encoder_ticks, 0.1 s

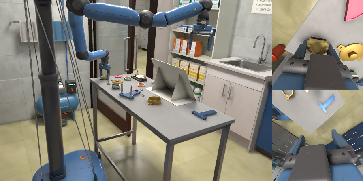R joints 20 75 37 0 -112 -90, 707 -447 452, 0 0 -100, 94 -35 0, 94. L joints 46 4 86 0 -90 0, 342 489 27, 0 0 -100, 72 -69 0, 68. Torso joints 845. Base. Camera -28 -1563 648, 30 89 -34, 95 -30 4
2279,2901,2470,2049,774,1026,94,2575,2092,3023,2048,1029,2048,68,845,0,0,2048

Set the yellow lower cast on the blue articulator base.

2279,2900,2471,2049,774,1026,94,2575,2091,3033,2048,1020,2049,58,845,0,0,2048
